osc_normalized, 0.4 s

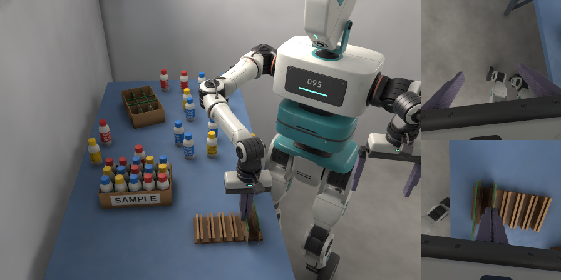R 536 -17 62, 0 0 -100, 63 -78 0, 2. L 360 300 213, 0 0 -100, 42 -91 0, 128. Base. Camera 1226 332 919, -66 -46 -60, -57 82 0

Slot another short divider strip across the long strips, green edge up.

[-0.002, -0.009, 0.131, 0.000, 0.000, 0.000, 1.00, 0.000, 0.000, 0.000, 0.000, 0.000, 0.000, -1.00, 0.000, 0.000, 0.000]
